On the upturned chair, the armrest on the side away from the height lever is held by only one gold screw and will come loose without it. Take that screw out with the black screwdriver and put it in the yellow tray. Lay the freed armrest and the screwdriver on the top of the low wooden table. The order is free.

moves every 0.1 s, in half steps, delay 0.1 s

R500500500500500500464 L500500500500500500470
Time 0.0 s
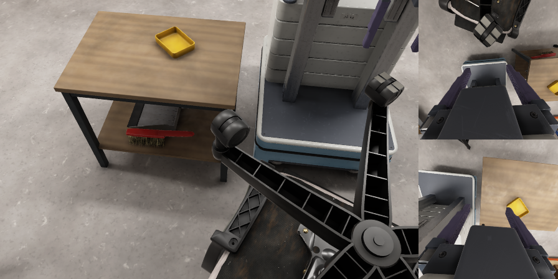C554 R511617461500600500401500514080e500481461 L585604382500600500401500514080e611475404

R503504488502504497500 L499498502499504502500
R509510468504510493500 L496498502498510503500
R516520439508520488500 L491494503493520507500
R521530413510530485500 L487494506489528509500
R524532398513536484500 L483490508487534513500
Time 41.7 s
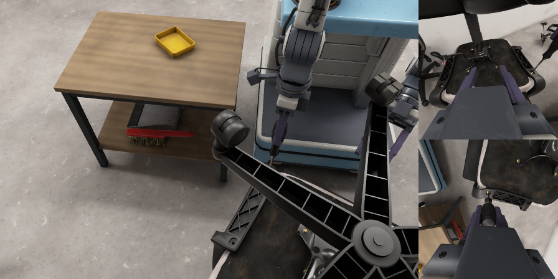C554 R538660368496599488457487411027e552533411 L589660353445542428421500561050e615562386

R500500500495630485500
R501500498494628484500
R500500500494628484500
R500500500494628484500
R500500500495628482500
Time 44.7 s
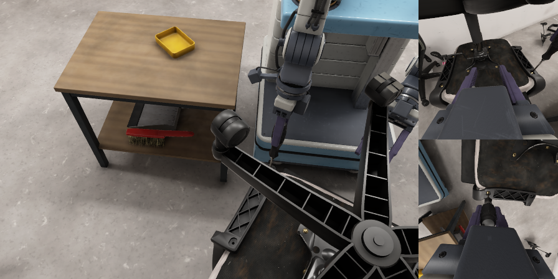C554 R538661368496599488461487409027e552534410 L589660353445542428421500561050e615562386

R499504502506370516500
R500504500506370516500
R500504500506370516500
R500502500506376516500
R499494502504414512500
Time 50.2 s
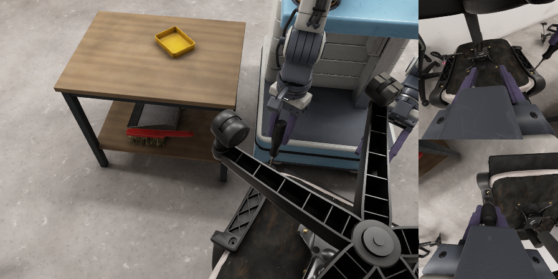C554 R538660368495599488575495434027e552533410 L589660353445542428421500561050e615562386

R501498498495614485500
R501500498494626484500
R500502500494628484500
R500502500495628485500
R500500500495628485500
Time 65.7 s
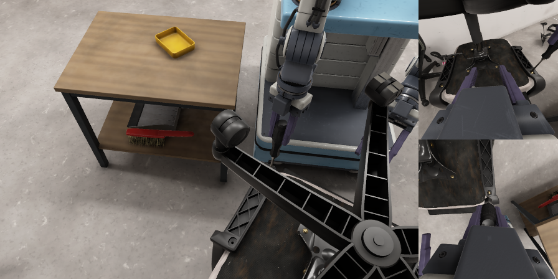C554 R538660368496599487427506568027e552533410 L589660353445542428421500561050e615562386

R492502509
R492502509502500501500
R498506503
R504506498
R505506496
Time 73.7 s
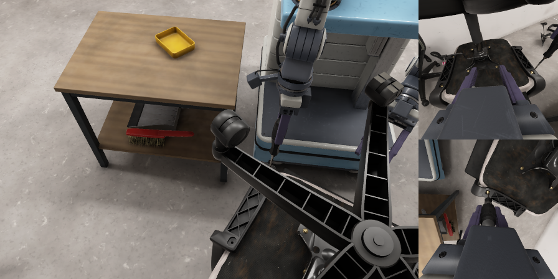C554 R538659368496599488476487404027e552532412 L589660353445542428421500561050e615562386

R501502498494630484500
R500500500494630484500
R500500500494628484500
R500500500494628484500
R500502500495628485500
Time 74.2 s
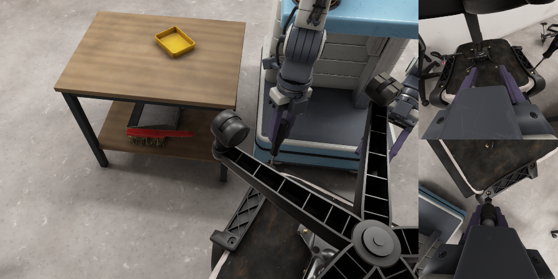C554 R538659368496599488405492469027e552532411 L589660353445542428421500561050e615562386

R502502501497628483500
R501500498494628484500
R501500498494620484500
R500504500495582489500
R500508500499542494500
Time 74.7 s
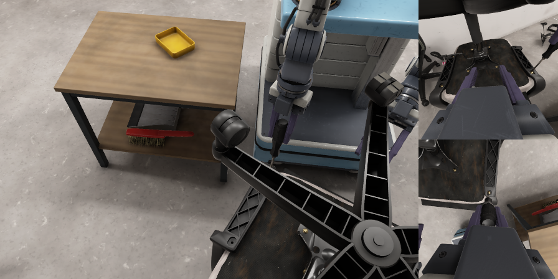C554 R538659368496599487420505560027e552533411 L589660353445542428421500561050e615562386

R498506503
R494504506
R492504509
R491504511
R497506505
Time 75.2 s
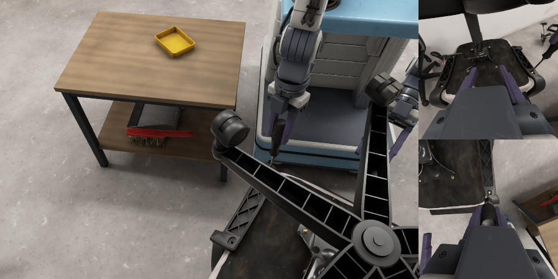C554 R538660369498599486427508568027e551533411 L589660353445542428421500561050e615562386

R504508498
hold
R504504498
hold
hold
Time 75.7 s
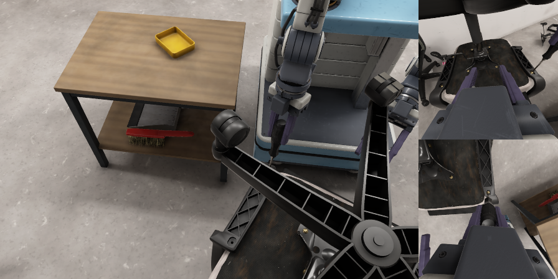C554 R538660369496599488427506569027e552533410 L589660353445542428421500561050e615562386

R501504498502454504500
R501504498503410509500
R503504499506380513500
R503504499505374515500
R503504499505372515500
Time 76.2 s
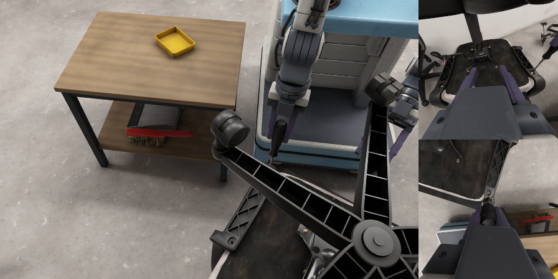C554 R538660368496599488403499524027e552533410 L589660353445542428421500561050e615562386

R502504501505370515500
R502504501506368516500
R502504501506368516500
R502504501506368516500
R500504500506368516500
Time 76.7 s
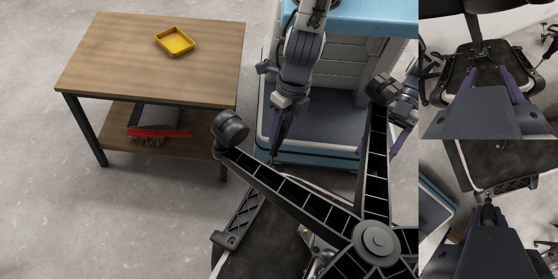C554 R538660368496599488428488432027e552533410 L589660353445542428421500561050e615562386

R500504500506370516500
R500504500506370516500
R499504502506370516500
R499504502506368516500
R499504502506368516500
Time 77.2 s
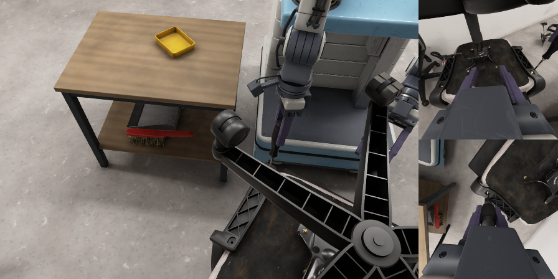C554 R538660368496599488520489403027e552533410 L589660353445541428421500561050e615562386

R500502500506376516500
R500494500504414512500
R500486500501464506500
R500484500499530497500
R500490500498582489500
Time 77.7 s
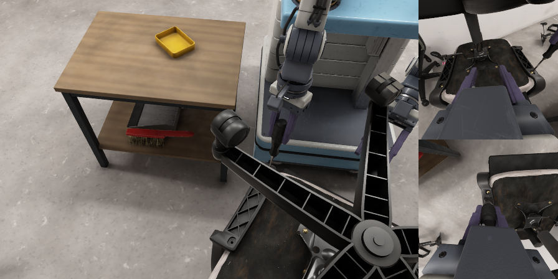C554 R538659368495599487575495434027e552533411 L589660353445542428421500561050e615562386

R500498500495614485500
R500500500495624485500
R500500500495628485500
R501500498494628484500
R501500498494630484500
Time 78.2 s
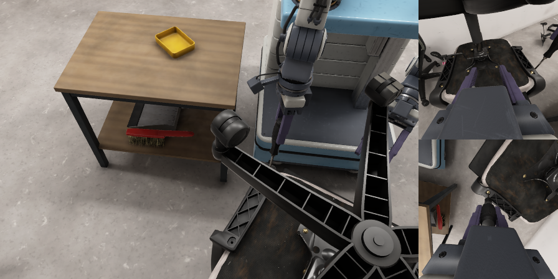C554 R538658369496599488496488401027e553532412 L589660353445542428421500561050e615562386

R501502498494630484500
R500502500495630485500
R500500500495628485500
R500500500495628485500
R501500498494628484500
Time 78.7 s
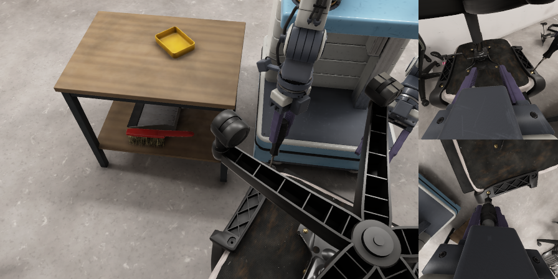C554 R538659368496599488413491451027e552532411 L589660353445542428421500561050e615562386

R501500498494628484500
R500502500494628484500
R500502500494628484500
R500502500495620485500
R500504500498582489500
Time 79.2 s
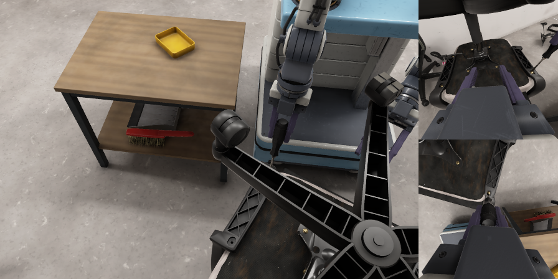C554 R538659368496599487411502546027e552532411 L589660353445542428421500561050e615562386

R500506500499542494500
R498506503
R494504506
R492504509
R492504509
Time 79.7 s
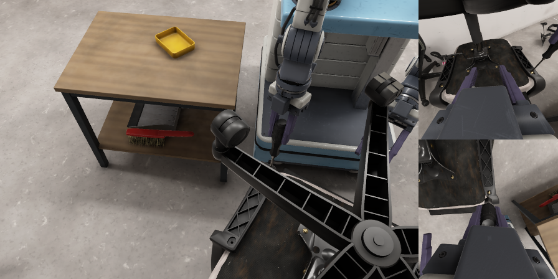C554 R538660368497599487428507569027e552533411 L589660353445542428421500561050e615562386

R497506505
R504508498
R505504496
hold
hold
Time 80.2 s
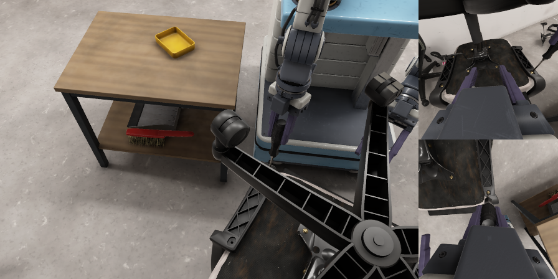C554 R538660368496599488427505569027e552533410 L589660353445542428421500561050e615562386

hold
R501504498502454504500
R501504498503410509500
R503504499506380513500
R503504499505374515500
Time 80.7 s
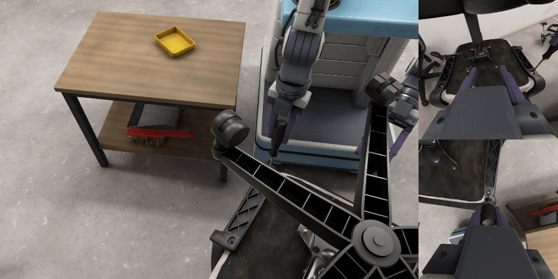C554 R538660368496599488409501542027e552533410 L589660353445542428421500561050e615562386

R502504501505372515500
R502504501505370515500
R502504501506368516500
R502504501506368516500
R502504501506368516500
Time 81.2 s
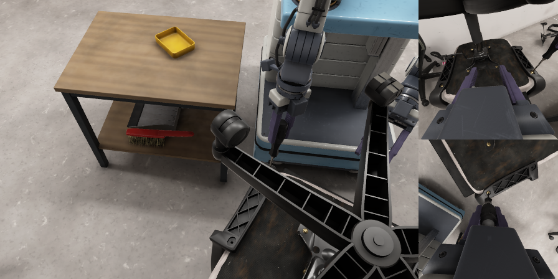C554 R538660368496599488415490448027e552533410 L589660353445542428421500561050e615562386

R500504500506368516500
R500504500506368516500
R500504500506370516500
R499504502506370516500
R499504502506370516500
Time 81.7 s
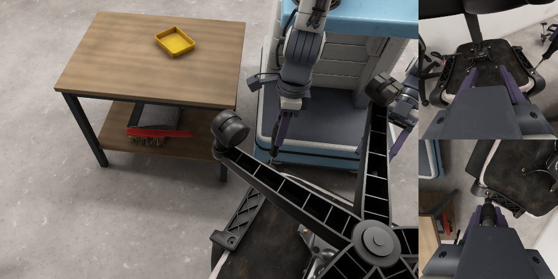C554 R538660368496599488500488401027e552533410 L589660353445542428421500561050e615562386

R499504502506368516500
R500502500506376516500
R500494500504414512500
R500486500501464506500
R500484500499530497500
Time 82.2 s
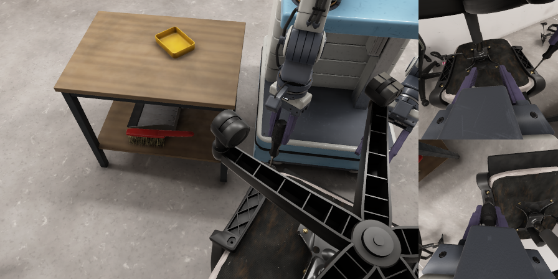C554 R538660368496599488575495434027e552533411 L589660353445542428421500561050e615562386

R500490500497582491500
R500498500495614485500
R500500500494624484500
R500500500494628484500
R501500498495628485500
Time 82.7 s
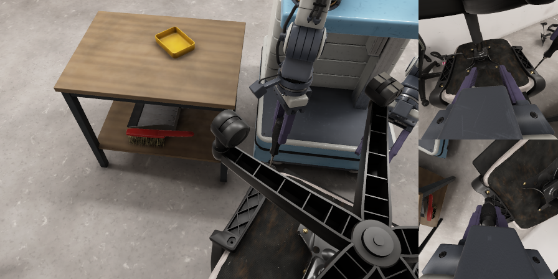C554 R538658368496599488516489402027e553532412 L589660353445542428421500561050e615562386

R501500498495628485500
R501502498494628484500
R500502500494630484500
R500500500495630482500
R500500500495628482500
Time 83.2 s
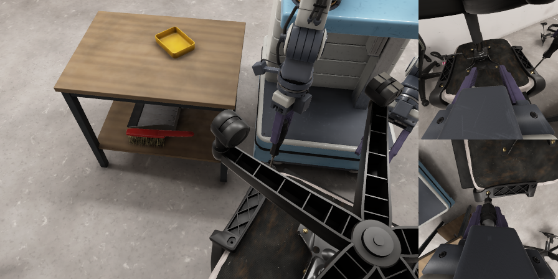C554 R538659368496599488425489435027e553532411 L589660353445542428421500561050e615562386

R500500500495628485500
R500502500495628485500
R501500498495628485500
R501500498494628484500
R501502498494620484500
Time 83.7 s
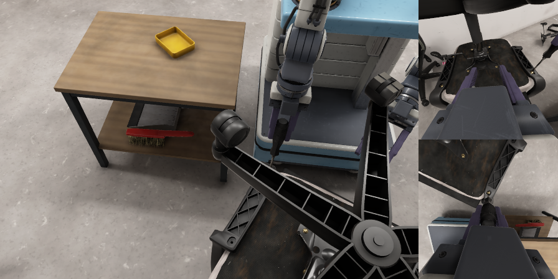C554 R538659368496599488404500528027e552532411 L589660353445542428421500561050e615562386

R500504500495584489500
R499508502499542494500
R498506503
R494504506
R492504509
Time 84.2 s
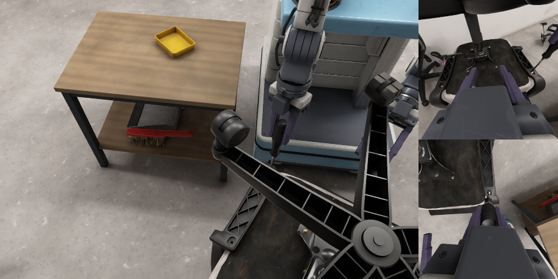C554 R538660368497599487427506568027e552533411 L589660353445542428421500561050e615562386

R491504511
R497506505
R505506496
R506504494
hold
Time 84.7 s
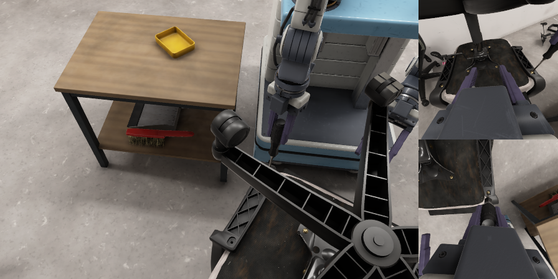C554 R537660369496599487427506569027e551533411 L589660353445542428421500561050e615562386

R503504499
hold
hold
R503504499502456504500
R503504499503412509500
R503504499506380513500
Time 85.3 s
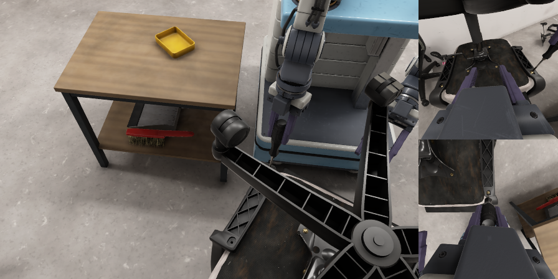C554 R538660368496599488419504558027e552533410 L589660353445542428421500561050e615562386

R503504499505372515500
R502504501506370516500
R502504501507370514500
R500504500507370514500
R502504501507370514500
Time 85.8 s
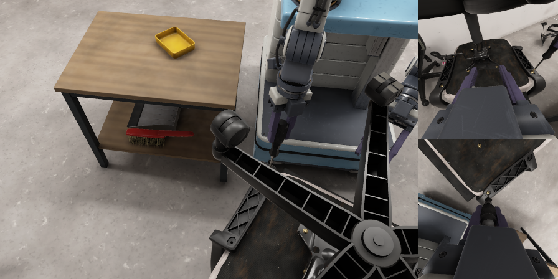C554 R538660368496599488406492466027e552533410 L589660353445542428421500561050e615562386

R502504501506368516500
R502504501506368516500
R499504502506368516500
R499504502506368516500
R499504502506370516500
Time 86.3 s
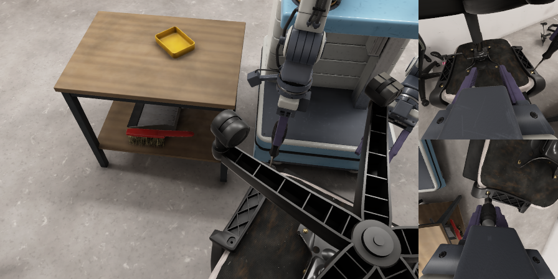C554 R538660368496599488480487403027e552533410 L589660353445542428421500561050e615562386

R499504502506370516500
R500504500506370516500
R500502500506376516500
R500494500504414512500
R499486502501462506500
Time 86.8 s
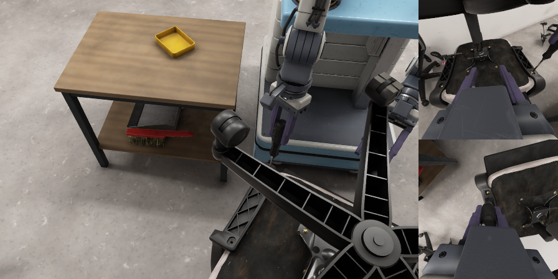C554 R538660368496599488570494428027e552533411 L589660353445542428421500561050e615562386

R500484500499530497500
R500490500497582491500
R501498498495614485500
R500500500494624484500
R500500500494628484500
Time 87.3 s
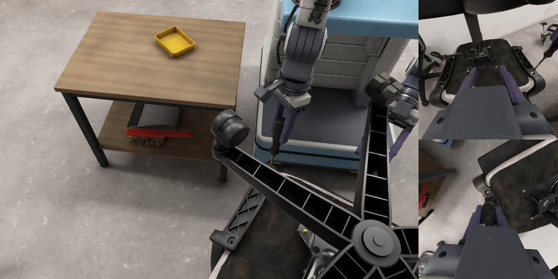C554 R538658368496599488535490407027e553532412 L589660353445542428421500561050e615562386

R500500500495630485500
R501500498495630485500
R501500498495628485500
R501500498494628484500
R500502500494628484500
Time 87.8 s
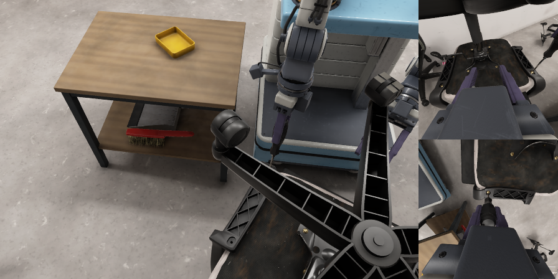C554 R538658368496599488440488421027e553532412 L589660353445542428421500561050e615562386

R500502500494630484500
R500502500494628484500
R501500498494628484500
R500500500495628482500
R500500500495628482500
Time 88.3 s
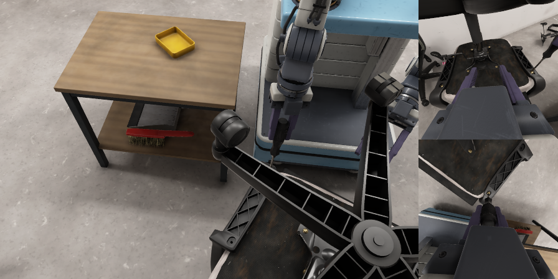C554 R538659368496599487400497508027e552532411 L589660353445542428421500561050e615562386

R500502500495620485500
R501504498497584491500
R500506500
R498506503
R493504507
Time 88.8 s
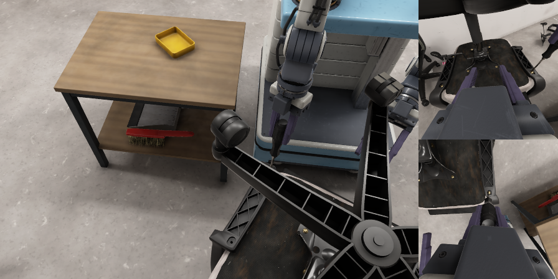C554 R538659368496599487427506568027e552533411 L589660353445542428421500561050e615562386

R492502509
R492502509502500501500
R498506503
R505506496
hold
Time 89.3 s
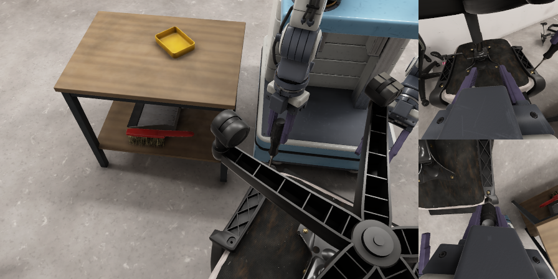C554 R537660369497599487427507568027e551533411 L589660353445542428421500561050e615562386

R504504498
hold
hold
R501504498502456504500
R501504498503412509500
R503504499506382513500
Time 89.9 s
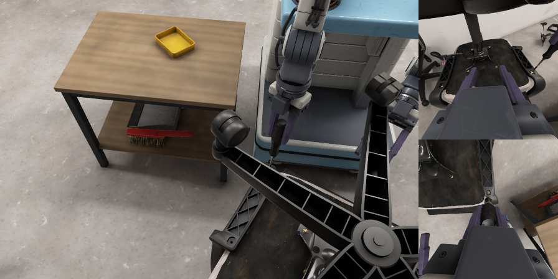C554 R538660368496599487423505564027e552533411 L589660353445542428421500561050e615562386

R503504499505374515500
R503504499506370516500
R502504501506370516500
R502504501507370514500
R501504503507370514500
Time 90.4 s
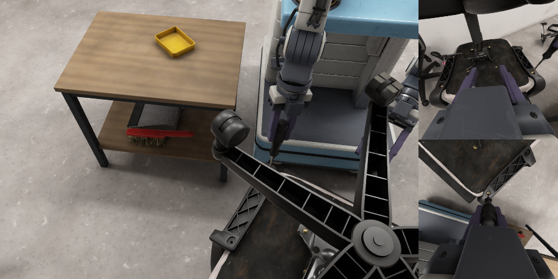C554 R538660368495599488403493475027e552533411 L589660353445542428421500561050e615562386

R500504500507368514500
R501504503506368516500
R501504503506368516500
R501504503506370516500
R499504502506370516500
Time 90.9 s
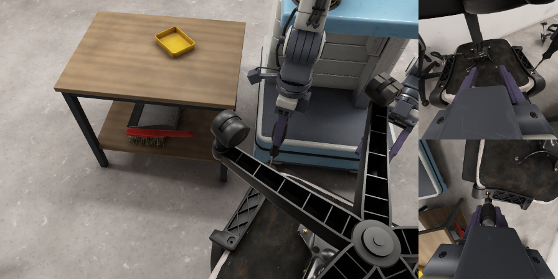C554 R538660368496599487470487405027e552533411 L589660353445542428421500561050e615562386

R500504500506370516500
R500504500506370516500
R500502500506376516500
R499494502504414512500
R499486502501462506500
